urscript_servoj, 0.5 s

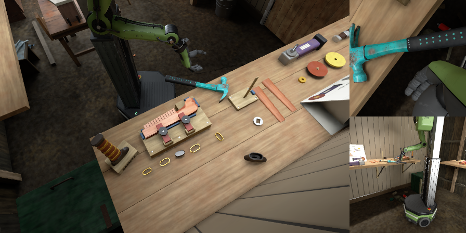R joints -25 7 103 -44 151, 377 -212 878, 87 29 -40, -22 -49 -84, 59, tips 15 10 125, 21 84 126, 4 84 125, -12 84 122. Torso joints 903. Base. Camera 223 -876 1623, 1 43 -90, 100 -3 -1
servoj([-0.4390, 0.1185, 1.7987, -0.7674, 2.6389])
rq_move(98)
set_thumb([0.015, 0.010, 0.125])
set_index([0.021, 0.084, 0.126])
set_middle([0.004, 0.084, 0.125])
set_ring([-0.012, 0.084, 0.122])
set_torso([0.903])
set_base([0.000, 0.000, 0.0000])

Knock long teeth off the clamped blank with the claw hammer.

servoj([-0.1981, 0.2349, 1.8760, -1.4431, 2.2787])
rq_move(122)
set_thumb([0.015, 0.013, 0.124])
set_index([0.021, 0.081, 0.126])
set_middle([0.004, 0.081, 0.125])
set_ring([-0.012, 0.081, 0.122])
